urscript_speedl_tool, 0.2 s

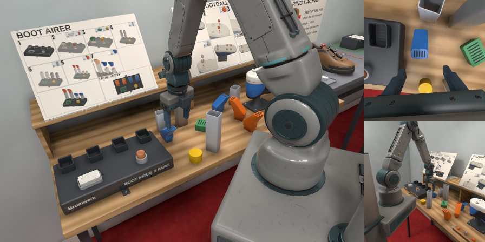R -40 478 718, -6 100 7, 74 0 67, 75. Base. Camera 603, -3 56 83, 100 5 0

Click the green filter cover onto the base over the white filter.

speedl(in_tool([0.007, 0.231, 0.013, 0.06, -0.11, -0.71]), a=5)
rq_move(82)
set_base([0.000, 0.000, 0.00])
